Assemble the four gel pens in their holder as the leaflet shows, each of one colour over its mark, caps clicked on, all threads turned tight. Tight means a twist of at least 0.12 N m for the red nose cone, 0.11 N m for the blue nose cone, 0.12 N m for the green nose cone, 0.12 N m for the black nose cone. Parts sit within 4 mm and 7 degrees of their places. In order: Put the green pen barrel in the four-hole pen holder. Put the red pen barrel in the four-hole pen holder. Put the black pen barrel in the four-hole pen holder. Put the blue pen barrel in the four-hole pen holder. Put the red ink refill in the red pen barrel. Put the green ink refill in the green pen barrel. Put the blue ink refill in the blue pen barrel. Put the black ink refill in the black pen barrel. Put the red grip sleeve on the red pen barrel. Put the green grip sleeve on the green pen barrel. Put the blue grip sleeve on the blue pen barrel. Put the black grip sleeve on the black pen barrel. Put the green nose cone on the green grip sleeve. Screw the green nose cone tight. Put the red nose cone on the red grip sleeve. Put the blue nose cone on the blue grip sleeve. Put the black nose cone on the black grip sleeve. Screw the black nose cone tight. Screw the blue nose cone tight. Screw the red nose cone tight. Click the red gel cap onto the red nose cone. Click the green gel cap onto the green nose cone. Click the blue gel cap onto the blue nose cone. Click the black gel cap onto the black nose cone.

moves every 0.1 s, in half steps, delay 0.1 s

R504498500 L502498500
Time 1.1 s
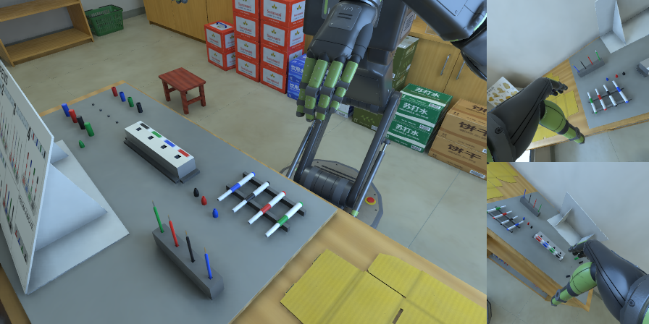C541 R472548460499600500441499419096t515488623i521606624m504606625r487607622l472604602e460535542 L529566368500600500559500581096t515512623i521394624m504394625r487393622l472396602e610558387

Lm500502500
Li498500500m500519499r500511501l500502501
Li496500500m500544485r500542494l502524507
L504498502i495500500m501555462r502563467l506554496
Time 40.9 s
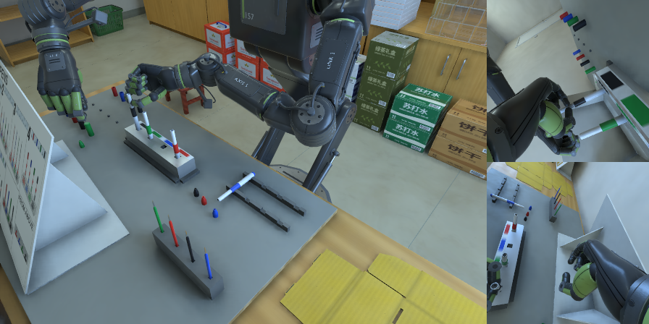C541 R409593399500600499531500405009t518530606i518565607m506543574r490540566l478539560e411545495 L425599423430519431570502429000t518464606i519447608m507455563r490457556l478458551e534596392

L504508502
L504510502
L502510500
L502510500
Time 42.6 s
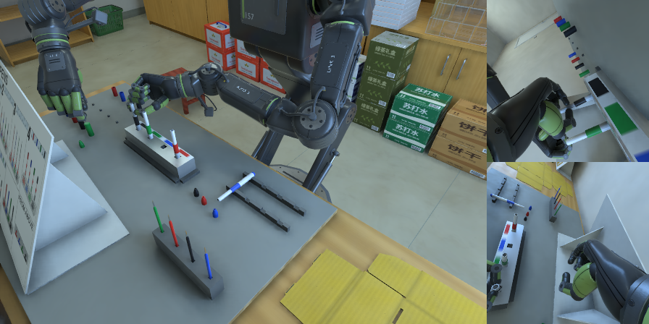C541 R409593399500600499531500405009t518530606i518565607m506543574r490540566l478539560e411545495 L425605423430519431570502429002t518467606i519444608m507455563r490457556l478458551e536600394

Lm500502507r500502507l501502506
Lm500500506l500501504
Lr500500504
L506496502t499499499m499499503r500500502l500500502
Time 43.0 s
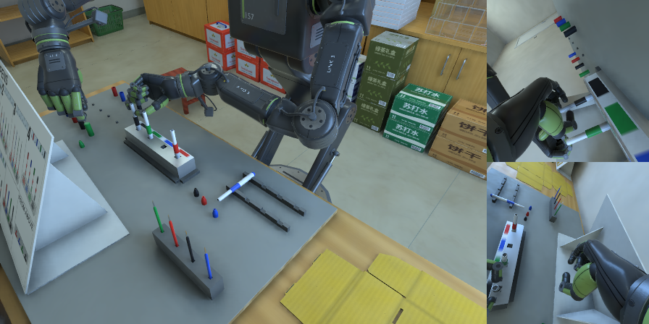C541 R409593399500600499531500405009t518530606i518565607m506543574r490540566l478539560e411545495 L425605423430519431570502429009t518471607i518436608m507457571r490460563l478460556e536600394

L519492516r500500502
L536488525500500498500m500500501l501500502
L553488510504500494500r500500501e525490482
L568490481511500491500t500501500
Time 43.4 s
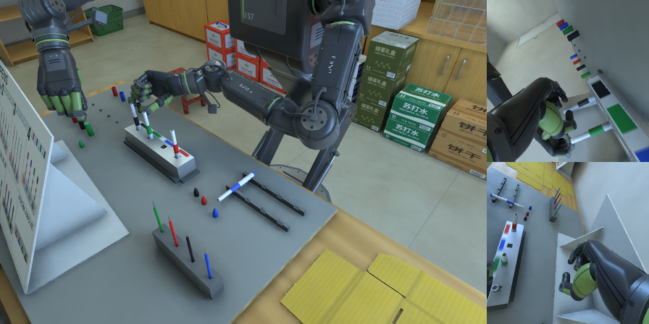C541 R409593399500600500531500405009t518530606i518565607m506543574r490540566l478539560e411545495 L428604426430520431570502429009t517470606i518435608m506457574r490460565l478460559e537600394

L581490442515500485500
L587492413520500479500
L588494403524500476500
L584496406528500472500
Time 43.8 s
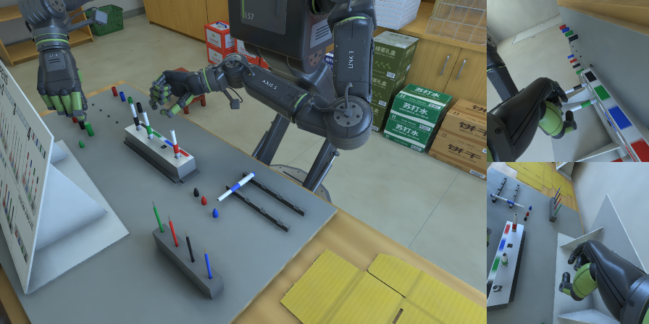C541 R409593399500600499531500405009t518530606i518565607m506543574r490540566l478539560e411545495 L445603416433534434570501429010t517471606i518435608m506457574r490459566l479460559e554592384

L573500415531500468500e587390463
L562504427535500465500e564386473
L551506436537498463500
L542508445535498465500
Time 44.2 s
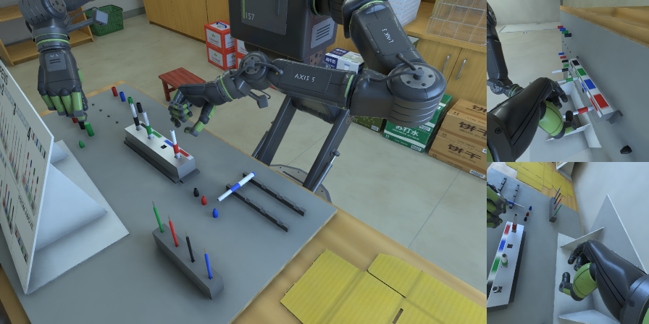C541 R409593399500600500531500405009t518530606i518565607m506543574r490540566l478539560e411545495 L461605398444562445570501429010t517471606i518435608m506457574r490459566l479460559e573570376

L536510449535498465500
L536512447539498461500e502482498
L540514445544498455500e488508499
L544520445548500454500e474508496
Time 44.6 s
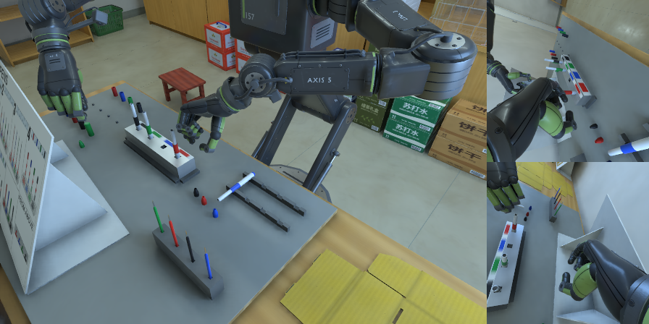C541 R409593399500600500531500405009t518530606i518565607m506543574r490540566l478539560e411545495 L469608387461584461571500430010t517471606i518435608m506457574r490459566l479460559e577559375

L547522439550502452500e454504492
L545524441548502454500
L536526453541500459500
L527532468528500470500
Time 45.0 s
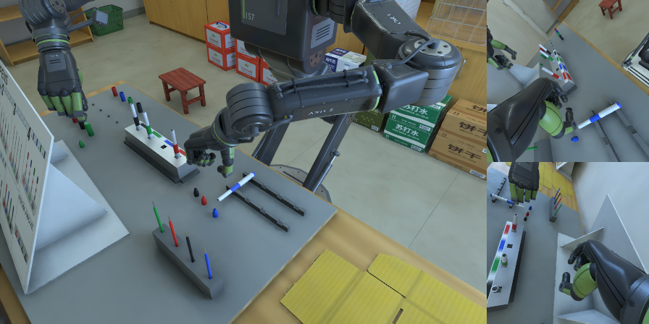C541 R409593399500600500531500405009t518530606i518565607m506543574r490540566l478539560e411545495 L481614374497600498571501430010t517471606i518435608m506457574r490459566l479460559e570561374

L515532485513500483500
L506526498
hold
hold
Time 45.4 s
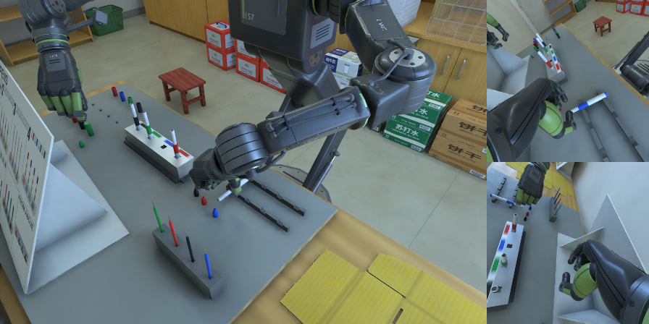C541 R409593399500600500531500405009t518530606i518565607m506543574r490540566l478539560e411545495 L485621370511599512571500430010t517471606i518435608m506457574r490459566l479460559e563564374

L500498502500500500500
hold
hold
L498516504
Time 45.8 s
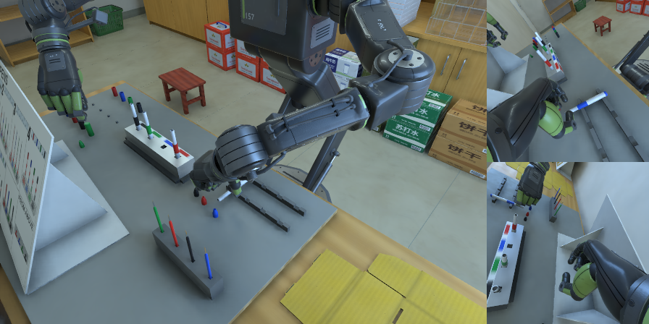C541 R409593399500600500531500405009t518530606i518565607m506543574r490540566l478539560e411545495 L485621370511599512571500430010t517471606i518435608m506457574r490459566l479460559e563564374

L498532504
L498538504
L500530502t500495500i500505500
L502516502
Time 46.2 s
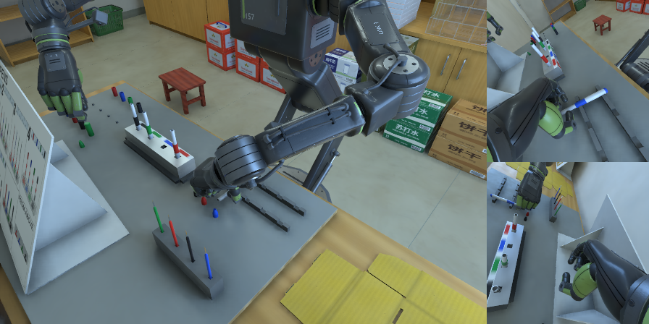C541 R409593399500600500531500405009t518530606i518565607m506543574r490540566l478539560e411545495 L485627370511599512571500430010t517471606i518435608m506457574r490459566l479460559e562567374

Li501505500
Li501505500
Lt500499500i501505500
Lt500498500i500505500
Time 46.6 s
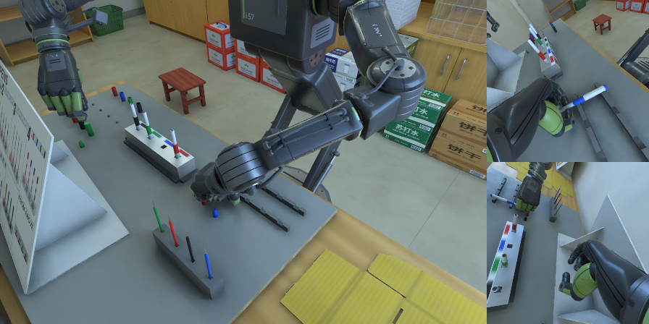C541 R409593399500600500531500405009t518530606i518565607m506543574r490540566l478539560e411545495 L485629370511599512571500430002t517466606i518441608m507457574r490459566l479460559e562568374

Lt500497500i500505500
Lt500500499i500501499
Lt501498498i501503497m500500498r500500499l500500499
Lt501495497i501505496m500500497r500500497l500500497
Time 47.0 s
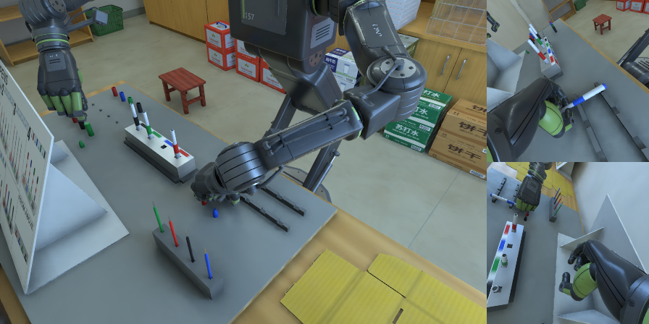C541 R409593399500600500531500405009t518530606i518565607m506543574r490540566l478539560e411545495 L485629370511599512571500430000t517465607i519445609m507457574r490459566l479460559e562568374

Lm500500497
Lt500494498i501506498m500500497r500500497l501499497
Lm500500497r500500497l501499498
Li501506497m500500497l501499498
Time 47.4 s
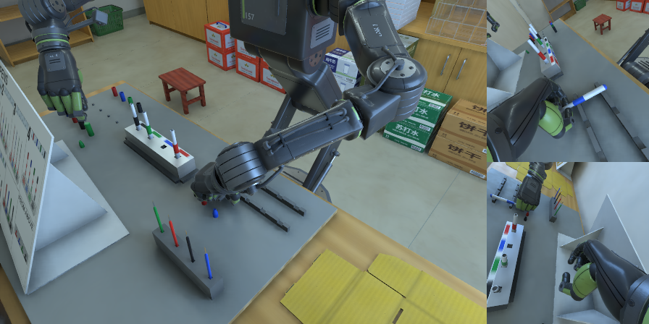C541 R409593399500600500531500405009t518530606i518565607m506543574r490540566l478539560e411545495 L485629370511599512571500430000t518465606i519446607m507457571r490460563l479460556e562568374

Lm500500497r500500497l500500498
hold
Lm500500497r500499497l500500498
hold
